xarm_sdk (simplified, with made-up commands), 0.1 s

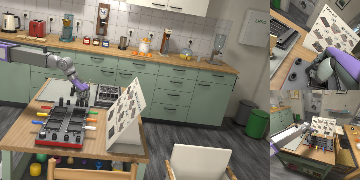R 720 -450 960, 3 3 -100, 87 -50 1, 14, tips 14 32 122, 23 61 123, 6 61 123, -8 29 64, -17 31 57. Base. Camera 460 -1836 1580, 36 87 -34, 93 -32 17
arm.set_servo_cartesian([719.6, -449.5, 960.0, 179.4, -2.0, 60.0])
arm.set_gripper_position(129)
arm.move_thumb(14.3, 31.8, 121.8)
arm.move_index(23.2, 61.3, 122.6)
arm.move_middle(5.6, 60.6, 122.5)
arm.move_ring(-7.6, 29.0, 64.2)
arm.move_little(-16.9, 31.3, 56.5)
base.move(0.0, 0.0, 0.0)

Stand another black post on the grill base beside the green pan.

arm.set_servo_cartesian([719.1, -449.5, 954.0, 179.4, -2.0, 60.0])
arm.set_gripper_position(1)
arm.move_thumb(16.4, 48.1, 115.8)
arm.move_index(22.0, 54.2, 120.6)
arm.move_middle(5.5, 53.4, 119.5)
arm.move_ring(-7.8, 29.2, 63.4)
arm.move_little(-16.4, 31.2, 57.7)
base.move(0.0, 0.2, 0.0)
